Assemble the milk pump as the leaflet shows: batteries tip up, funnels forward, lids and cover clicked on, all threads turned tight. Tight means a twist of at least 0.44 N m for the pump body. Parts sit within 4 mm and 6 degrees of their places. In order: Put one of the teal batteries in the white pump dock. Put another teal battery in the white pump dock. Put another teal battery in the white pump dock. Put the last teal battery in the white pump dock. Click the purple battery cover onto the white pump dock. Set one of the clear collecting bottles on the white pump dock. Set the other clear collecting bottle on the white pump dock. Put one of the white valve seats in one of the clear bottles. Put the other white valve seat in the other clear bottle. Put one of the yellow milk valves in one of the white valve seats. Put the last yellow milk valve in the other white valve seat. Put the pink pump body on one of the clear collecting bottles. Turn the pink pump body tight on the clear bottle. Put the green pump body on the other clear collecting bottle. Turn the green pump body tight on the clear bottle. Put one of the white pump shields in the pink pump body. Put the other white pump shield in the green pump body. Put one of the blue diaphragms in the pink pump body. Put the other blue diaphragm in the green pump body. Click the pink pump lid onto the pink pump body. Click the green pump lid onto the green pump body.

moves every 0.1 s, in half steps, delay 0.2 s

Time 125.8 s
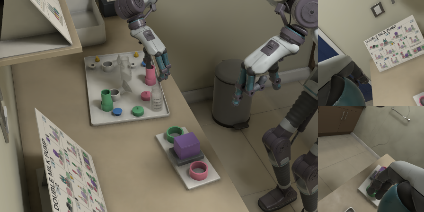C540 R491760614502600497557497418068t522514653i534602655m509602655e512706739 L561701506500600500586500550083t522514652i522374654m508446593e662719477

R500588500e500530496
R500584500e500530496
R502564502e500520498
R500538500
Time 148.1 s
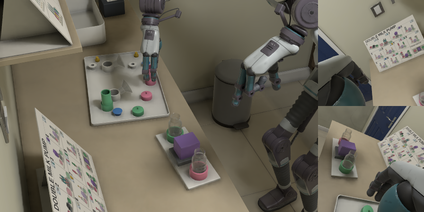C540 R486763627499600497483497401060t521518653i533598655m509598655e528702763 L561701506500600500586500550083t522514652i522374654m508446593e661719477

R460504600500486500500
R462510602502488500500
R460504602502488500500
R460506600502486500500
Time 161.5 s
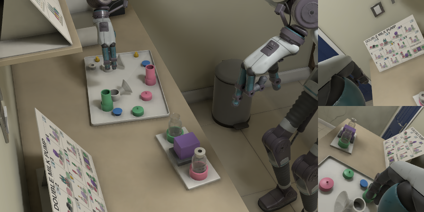C540 R443767650501600497508497400043t521526653i534590654m509589655e520707752 L560701505500600500586500550083t522514652i522374654m508446593e662718477

R438506588e498504496
R440508586e494504490
R444514582e490506484
R454520566e490508482
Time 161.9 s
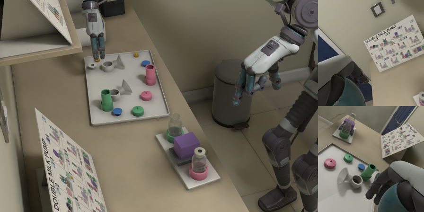C540 R429769670501600496508496400043t521526653i534590654m509589655e519708752 L560701506500600500586500550083t522514652i522374654m508446593e661719477

R470528544
R484526522
hold
R500502500
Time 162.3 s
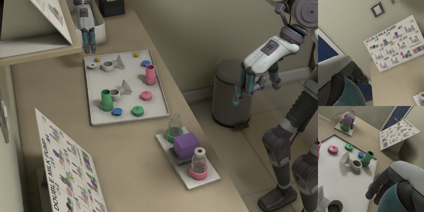C540 R421774683501600497508497400043t521526653i534590654m509589655e518710748 L560701506500600500586500550083t522514652i522374654m508446593e662719477

hold
hold
R500516498t500498500i500502500m500502500
R500536498
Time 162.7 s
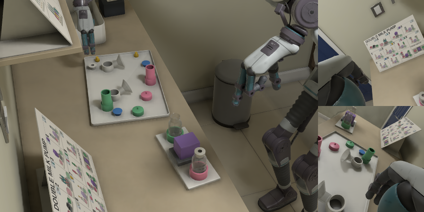C540 R421775683500600497508497400043t521526653i534590654m509589655e518710748 L561701505500600500586500550083t522514652i522374654m508446593e662719477

R500554498
R500562500
R502568500e498520492
R502564500e498518492
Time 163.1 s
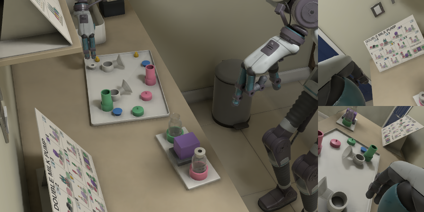C540 R421783682501600497508497400046t521525653i534592654m509591655e517714747 L560701505500600500586500550083t522514652i522374654m508446593e662719477

R500546500e498516492
R500528500e500512496
R500512500e502504500
hold
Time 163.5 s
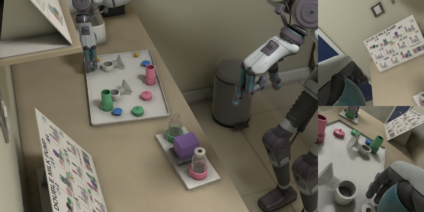C540 R421795683501600497508497400046t521525653i534592654m509591655e517718745 L560701506500600500586500550083t522514652i522374654m508446593e661719477

hold
Rt500503500i500499500m500497500
Rt500506500i500495500m500494500
Rt500509500i500492500m500491500
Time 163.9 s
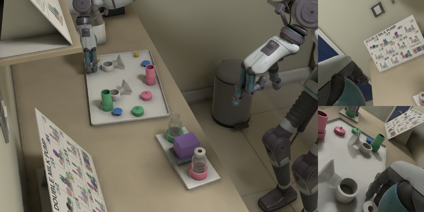C540 R421796683500600497508497400046t521525653i534592654m509591655e517718745 L561701506500600500586500550083t522514652i522374654m508446593e661719477

Rt500505500i500490500m500494500
Rt500504500i500495500m500494500
Rt500501500i500496500
Rt500503499i499500500m500498499
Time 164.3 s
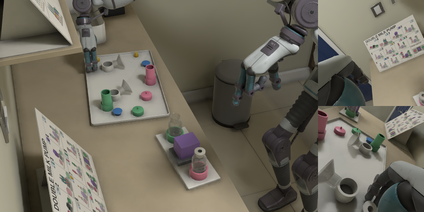C540 R421796683500600497508497400030t521532653i534583655m509582655e517718745 L560701505500600500586500550083t522514652i522374654m508446593e661719477

Rt501507498i499499499m500498498
hold
Rt500507499i500496499m500497499
hold
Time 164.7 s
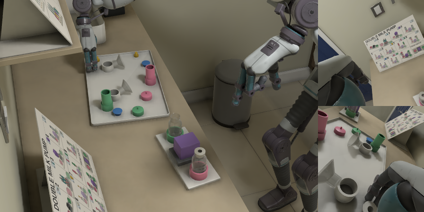C540 R421796683500600497508497400028t522534653i533583654m509581654e517718745 L560701505500600500586500550083t522514652i522374654m508446593e661719477

hold
hold
R500474498
R504450494
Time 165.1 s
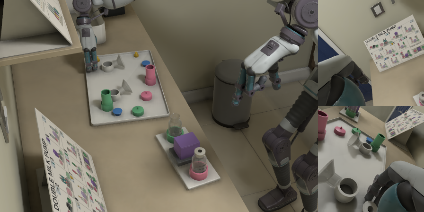C540 R421796683500600497508497400028t522533653i534582654m509581654e517718745 L560701505500600500586500550083t522514652i522374654m508446593e661719477

R522436472
R542438446500498500500e512470526
R554448428500496500500e514472524
R562462420498496500500e508482518
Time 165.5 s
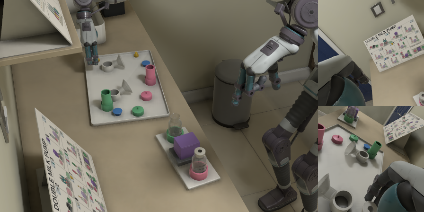C540 R425784677500600498509498400028t522533653i534582654m509581654e519713750 L560701506501600500586499550083t522514652i522374654m508446593e661719477

R564474418498496500500e510490516
R564478418500496498500e504492506
R564478416500496498500e498492498
R564480416498496498500e496492496
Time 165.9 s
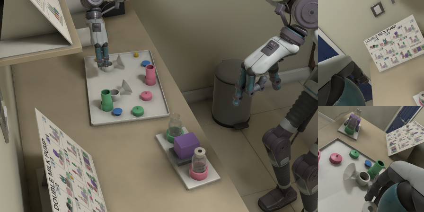C540 R439777659500600498512498401028t522533653i534582654m509581654e520710753 L560701506501600500586499550083t522514652i522374654m508446593e662718477

R564480416498496500500e494492492
R564478416498496500500e494492490
R564476416498496500500e490490484
R566482418500496498500e488494480
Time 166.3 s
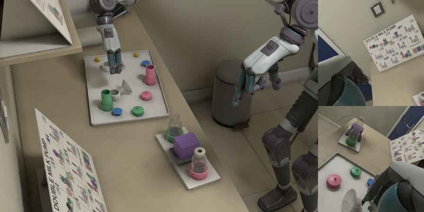C540 R453772640500600497515497401028t522533653i534582654m509581654e519708751 L560701505500600500586500550083t522514652i522374654m508446593e661719477

R562478418500496498500e486492476
R562480416e484490472
R564480416498496500500e480490464
R564480418498496500500e480490462
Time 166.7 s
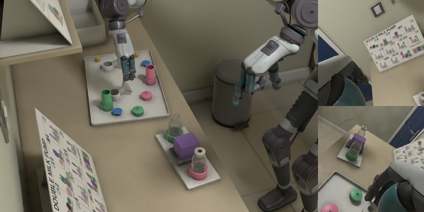C540 R467768622500600498517498401028t522533653i534582654m509581654e516706745 L560701506501600500586499550083t522514652i522374654m508446593e661719477

R564478418498496500500e480488460
R564478416500496500500
R564478416500496500500
R564480416498496500500e478488444
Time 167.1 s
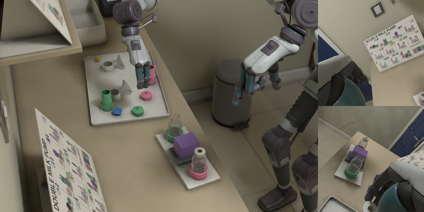C540 R481763604500600498520498402028t522533653i534582654m509581654e511703736 L560701506501600500586499550083t522514652i522374654m508446593e661719477

R564480418498496500500e480480444
R564480418500496500500
R564484416500496500500
R564492416e482488432
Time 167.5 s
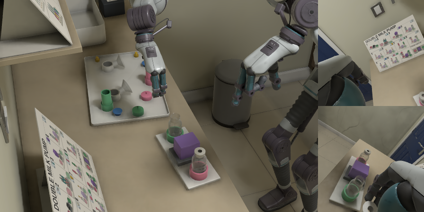C540 R495759586500600498523498403028t522533653i534582654m509581654e506699723 L560701506501600500586499550083t522514652i522374654m508446593e661719477

R556508426498496500500e486490438
R546522442
R526534468
R508538490
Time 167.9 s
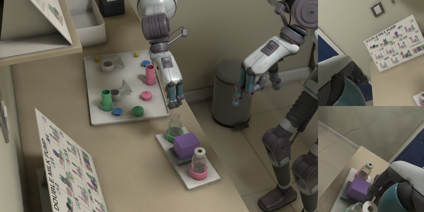C540 R508760570500600498525498403028t522533653i534582654m509581654e503698709 L561701505501600500586499550083t522514652i522374654m508446593e662718477

R498526502
hold
hold
hold
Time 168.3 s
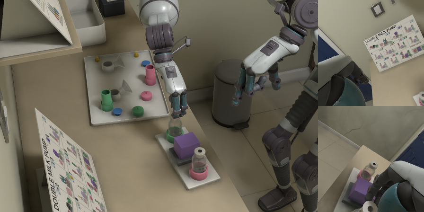C540 R508765569500600497525497403028t522533653i534582654m509581654e503701708 L560701506501600500586499550083t522514652i522374654m508446593e662718477

hold
R498502500502500496500
R496504500502500494500
R496504498502500494500
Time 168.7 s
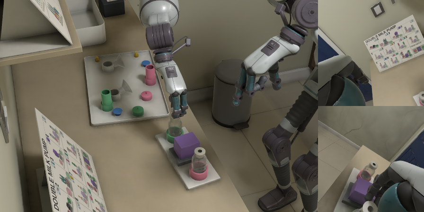C540 R509765569501600498525497403028t522533653i534582654m509581654e503701707 L561701505500600500586500550083t522514652i522374654m508446593e662718477

R496504498502500494500
R498504498502500492500
R498506500502500494500
R498506500502500496500
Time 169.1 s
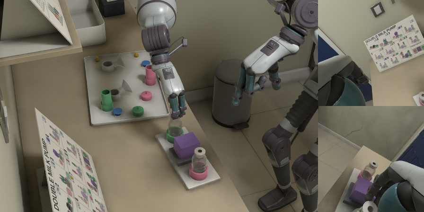C540 R508766568507600499525497403028t522533653i534582654m509581654e502703706 L561701505500600500586500550083t522514652i522374654m508446593e662718477

R498508500
R500510500
R502510500
R502510500
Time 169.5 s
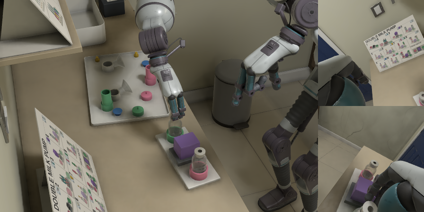C540 R508768569508600500525498403028t522533653i534582654m509581654e502704706 L560701505500600500586500550083t522514652i522374654m508446593e662718477

R500510500
R500510500e500496500
R500508500
hold
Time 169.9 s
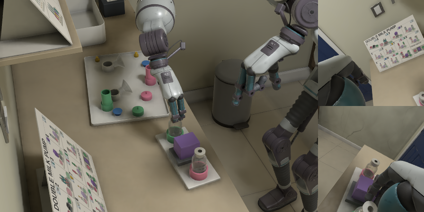C540 R508770569508600500525498403028t522533653i534582654m509581654e502705705 L560701506500600500586500550083t522514652i522374654m508446593e662718477

hold
hold
Rt500503499i500498500m500499500
Rt501500500i500499500m500499500
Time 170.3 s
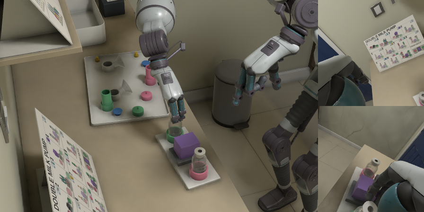C540 R508771568508600500525498403028t522533653i534582654m509581654e502704705 L561701506500600500586500550083t522514652i522374654m508446593e662718477

Rt500499500i500501500m500501500
hold
Rt500499500i500502500m500502500
Rt500499500m500502500
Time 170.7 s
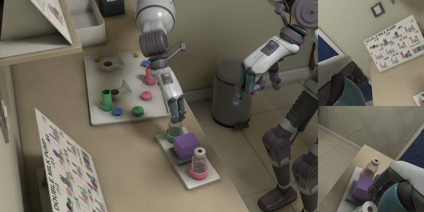C540 R508771568508600500525498403030t522532653i534583655m509582654e502704705 L561701505500600500586500550083t522514652i522374654m508446593e662718477

Rt500495500i500505500m500506500
Rt500495500m500506500
hold
hold
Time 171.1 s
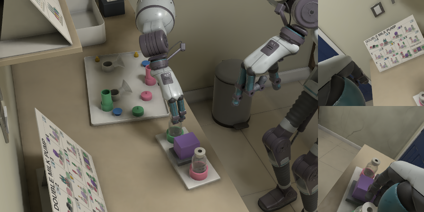C540 R508771568508600500525498403039t522528653i534588655m509587654e502705705 L560701505500600500586500550083t522514652i522374654m508446593e662718477

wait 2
R500494500
R500480500
R500468500
R500464500
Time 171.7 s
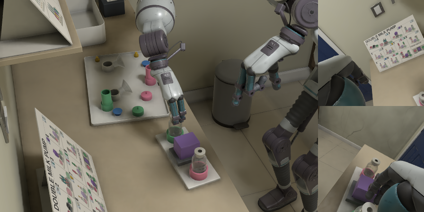C540 R508770569508600500525498403042t522527653i534589655m509589654e502704706 L560701505500600500586499550083t522514652i522374654m508446593e662718477

R500472500
hold
hold
hold
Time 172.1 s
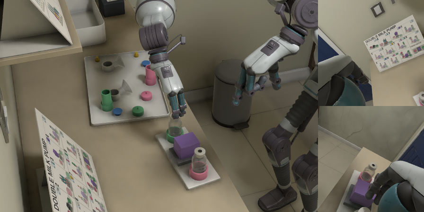C540 R508763569508600500525498403042t522527653i534589655m509589654e502702706 L561701506500600500586500550083t522514652i522374654m508446593e662718477

hold
Ri500501500
Rt500496501i499507502m499495498
Rt500484502i496520503m498480484
Rt500470501i493529501m498468463
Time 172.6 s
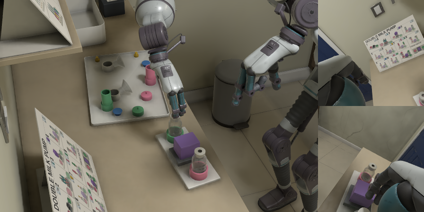C540 R508763568508600500525498403043t522526654i534591655m509588654e502702706 L561701506500600500586500550083t522514652i522374654m508446593e662718477

Rt500468498i490531496m500472452
Rt500475496i493521495m501487462
Ri495511497m501497476
hold
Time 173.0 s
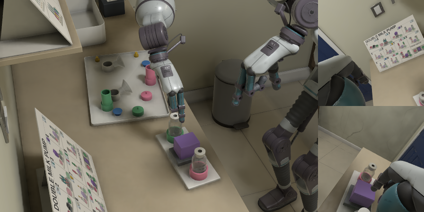C540 R508763568508600500525498403078t521492653i524626654m508554605e502702706 L560701505500600500586500550083t522514652i522374654m508446593e662718477

Rm500500494
R498496502t500507501i499498500
R494480508500502500500t500510502i499497501
R488464520500506500500t500513501i499495501e504476522
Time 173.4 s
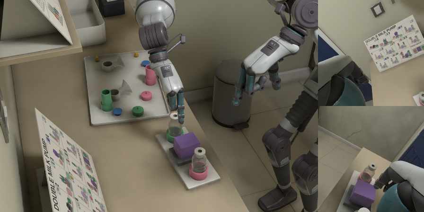C540 R508763569508600500525498403083t521488652i522627654m508555593e502702706 L560701505500600500586500550083t522514652i522374654m508446593e662718477

R470470548502516502500t500511500i500494500e510474552
R452486576502526502500t500511500i500491500e518480580
R444498588502530502500t500510500i500490500
R442502590502532502500t500511500i500490500
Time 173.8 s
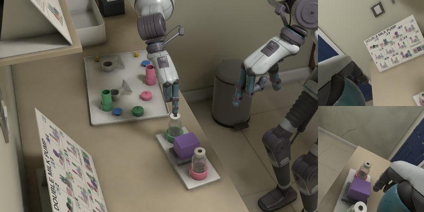C540 R502758578507600500514499401062t522503653i522618655m508555593e505697716 L561701505500600500586499550083t522514652i522374654m508446593e662719477

R444510588504532500500t500511500i500489500e528496582
R444510586504530502500t500511500i500489500e530496578
R444508586502530502500t500510500i500489500e532498574
R444510588502530502500t500509500i500490500e534502572
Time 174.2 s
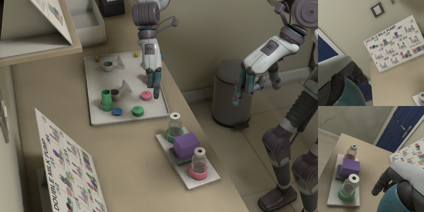C540 R489759598506600500490500400043t522516653i522604655m508555593e511697735 L560701506500600500586500550083t522514652i522374654m508446593e662719477

R444508588502530502500t500508500i501489500e534504566
R442508588504532502500t500508500i501489500e534502560
R442510588504532502500t500509500i501489500e534502556
R444508586502530502500t500501500i500498500
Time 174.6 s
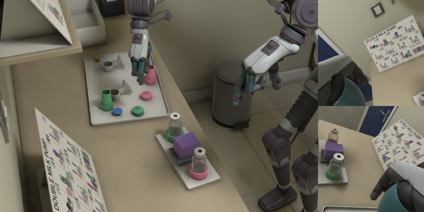C540 R476761617506600500467501406026t522527653i522591655m508554593e518698750 L560701506500600500586499550083t522514652i522374654m508446593e662719477

R444512588502530502500t500502499i500495499m500500499
R442510588502532504500t500499500i500498500m501500500
R444510588502532504500t500504500i500495500
R444510588502530502500m500500501e532502540
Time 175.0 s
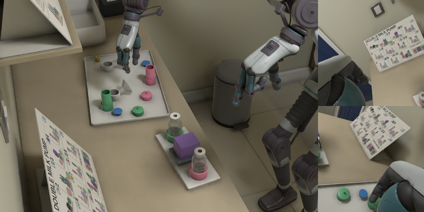C540 R464763636504600499446502416019t522530653i523584655m508554592e526700761 L561701505500600500586500550083t522514652i522374654m508446593e662719477

R444510588504530502500t500505500i500497500e530500536
R442508586504530502500t500502499i501497499m500500499e526504530
R444510586502530502500t499500500i500499500m499500500e524508526
R442508586502532504500t500501500i500499500m499500500e524504526
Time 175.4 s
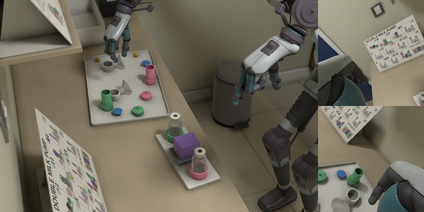C540 R452765655503600500428502430013t522535653i523581655m509554593e533701769 L561701506500600500586500550083t522514652i522374654m508446593e661719477

R444510586502532504500t500504499i500496499m500500498e522504522
R444510588502532502500t501506499i501494499m501499496e518506518
R444510588502530502500t500500501i500501500m501500501e516504516
R444514586502530504500m500500502
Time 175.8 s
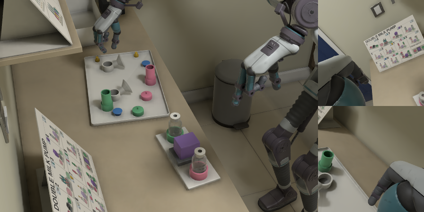C540 R439767674502600500414501449008t522538652i524577654m508554591e537702774 L561701506500600500586500550083t522514652i522374654m508446593e661719477

R446516582502530504500t499497501
R450520576502526502500
R464524554502520502500
R480530532500512502500
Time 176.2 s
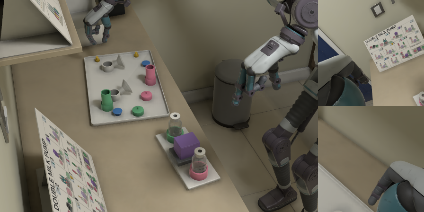C540 R427770693501600500405501469011t521536654i523580654m509554593e539703776 L561701506500600500586500550083t522514652i522374654m508446593e661719477

R492520512
hold
R500500498
hold
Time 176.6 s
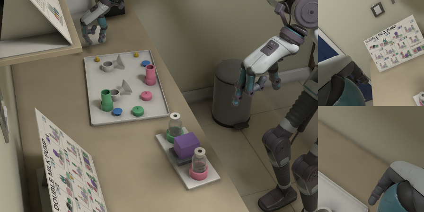C540 R424774697500600499403500474011t521535653i523580654m509554593e539704776 L560701506500600500586500550083t522514652i522374654m508446593e661719477

R500504500
R500516500
R500534500
R498550500
